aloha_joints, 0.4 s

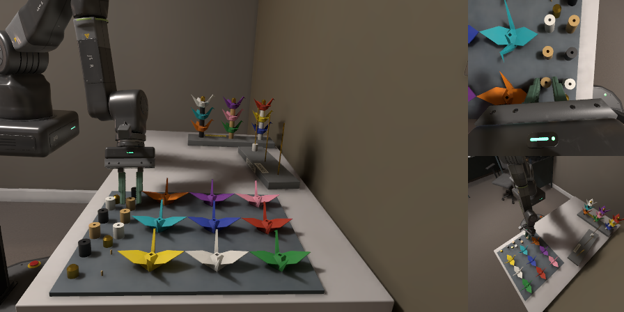R joints 35 60 111 -115 19 -20, 433 -305 32, 7 -41 -91, -99 -16 0, 24. Torso joints 529. Base. Camera 598 -1026 381, 9 95 -31, 99 -7 7
[0.604, 1.042, 1.935, -2.012, 0.339, -0.347, 0.22, 0.529, 0.000, 0.000, 0.000]

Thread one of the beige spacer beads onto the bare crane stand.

[0.599, 1.027, 1.941, -1.983, 0.336, -0.372, 0.00, 0.529, 0.000, 0.000, 0.000]
